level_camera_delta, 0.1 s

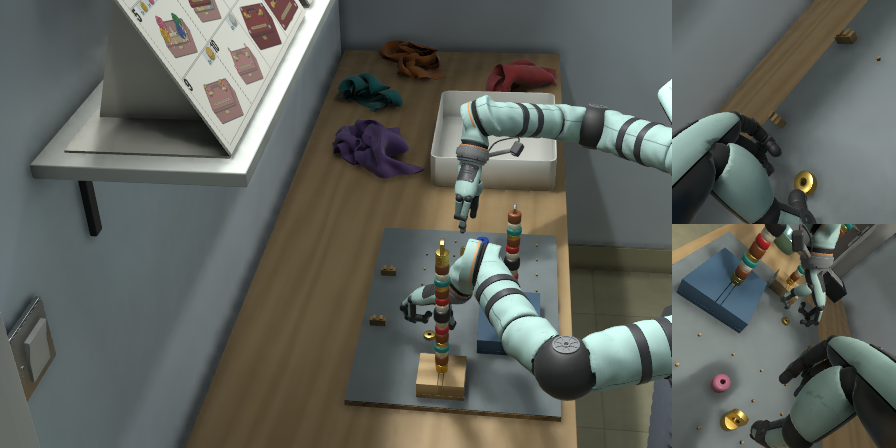R 204 1065 1656, 0 100 0, -46 0 -89, 28, tips 13 11 104, 13 67 105, 5 36 63. L 108 1137 1424, 3 100 8, 94 0 -35, 24, tips 14 -14 91, 13 -65 91, 5 -36 63. Base. Camera 1176, -3 54 84, 100 5 0

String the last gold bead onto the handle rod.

R500500500500500500501t500500500i500499500m500500499 L500508500500500500494t500495500i500505500m500500500 B500500500
